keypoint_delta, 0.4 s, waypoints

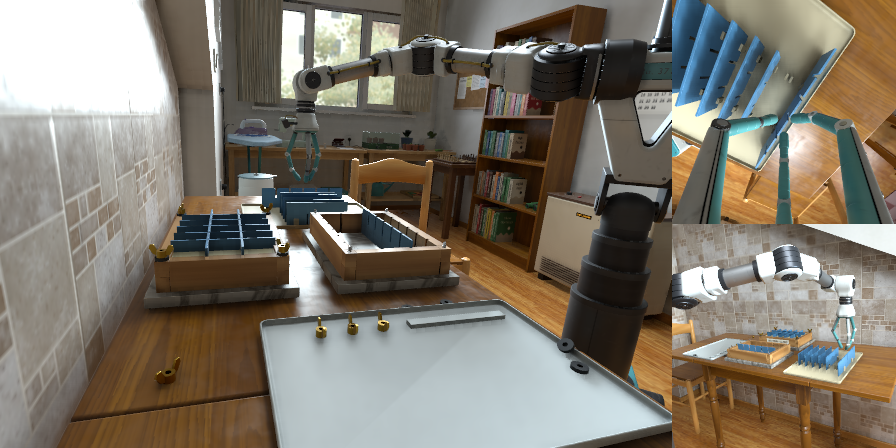R -93 184 1250, 1 100 -1, -29 1 96, 24, tips 0 -18 200, 16 9 199, -16 9 199. Base. Camera 288, 1 26 97, 100 -5 0

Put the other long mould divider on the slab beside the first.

R496510510496500502498499502t500500500i501501500m500500500 B500500500
